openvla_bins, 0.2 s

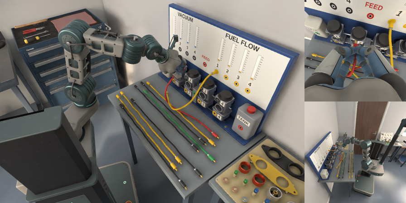R 130 -158 962, 52 17 83, 22 92 -33, 6, tips 0 -8 159, 10 0 160, 0 16 156, -16 0 157. Base. Camera 800, -7 -72 -70

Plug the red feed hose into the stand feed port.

149 126 129 138 147 139 0 128 128 128 128 128 128 128 128 128 128 128 128 128 128 128
